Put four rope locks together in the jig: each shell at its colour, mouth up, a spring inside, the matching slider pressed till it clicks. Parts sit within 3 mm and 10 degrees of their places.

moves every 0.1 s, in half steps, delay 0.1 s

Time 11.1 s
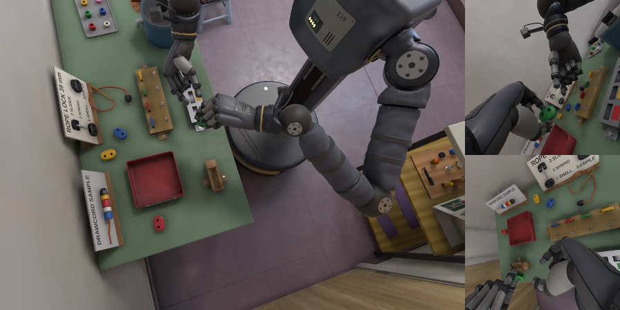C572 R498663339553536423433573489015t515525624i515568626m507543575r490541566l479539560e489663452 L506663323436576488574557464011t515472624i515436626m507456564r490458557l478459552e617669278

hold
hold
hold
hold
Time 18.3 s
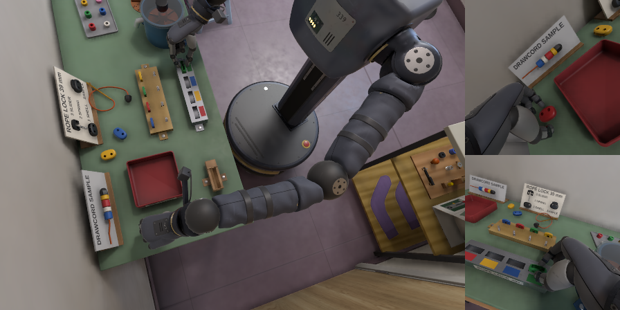C572 R490690381506591460403496475001t516536624i516560625m507546563r490543556l478542551e498655487 L481698261500600500597500524024t515480625i515427625m507456574r490460566l478461559e581656286

hold
Lt500501500
hold
hold
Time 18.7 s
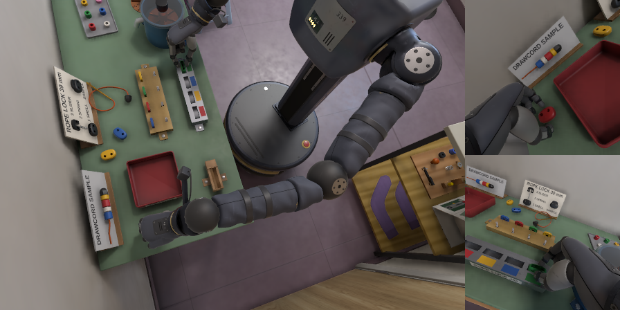C572 R490691381505593465403496474001t516536624i516560625m507546563r490543556l478542551e497655485 L481698261500600500597500524023t515479624i515427625m507456574r490460566l478461559e581656286

Rt500505498i500494498 Lt500496501i500505500
Rt501500500i500499500
Rt500499500i500502500 Lt500496500i500506500
Rt500498500i500503500 Lt500494500i500506500
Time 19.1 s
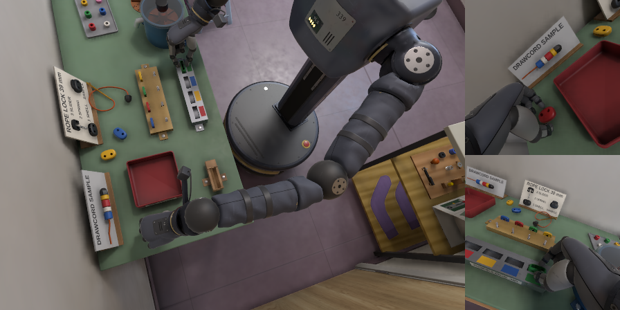C572 R490691381505593464403496474003t516535624i516561625m507546563r490543556l478542551e497655485 L481698261500600500597500524019t515477625i515429626m507456574r490460566l478461559e581656286

Rt500496500i500504500 Li500506500
Rt500490500i500507500m500500502r500499502l500499501 Lt500495500i500507500
Rt499489500i499505500m500498507r500497503l501497503 Lt500495500i501508500
Rt498489500m500498507r500499505l500499504 Lt500499499i501504499
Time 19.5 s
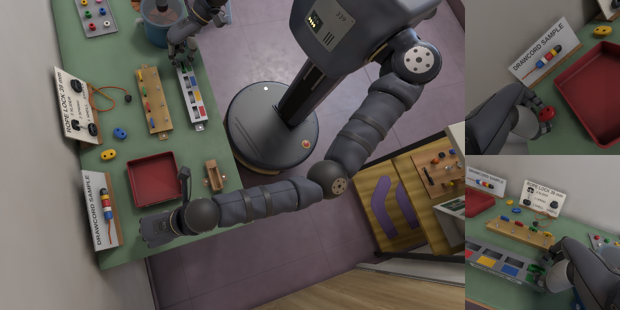C572 R490691381505593464403496474011t517530624i516567625m507545564r490542557l478541551e497655485 L480698261500600500597500524012t515472625i515433626m507456574r490460566l478461559e581656286

Rt498492500m499499507r500499503l500499503 L502504499499500498500t500495499i501508498
Rm499500502r500501505l500501504 Lt501492498i502510497m500500497r500500497l501500497
Rm500500502r500499505l501499504 L502500499i501509498
Rt498498500m500500502r500499505l501499504 L502492499t501491498m500500497r500500497
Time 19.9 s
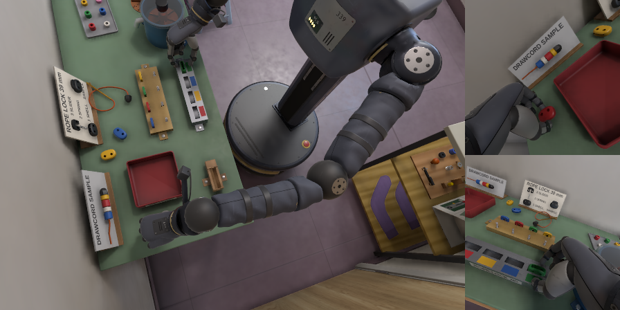C572 R490691381505593464403496474018t516523624i515569625m506543571r490541563l478540557e497655485 L481698261500600500597500524010t515471625i515436626m507456572r490460563l479461557e581656286

Rr500500502 L501478502498500501500m500500497r500500497l501500498
R500500500t498499501m500500502r500500501 L502462503494500506500t501492498m500500497l500500498e517488485
R500492500 L507448512492500510500m500500497r500500497l500500498
R502480499t499501501 L513434529488500512500
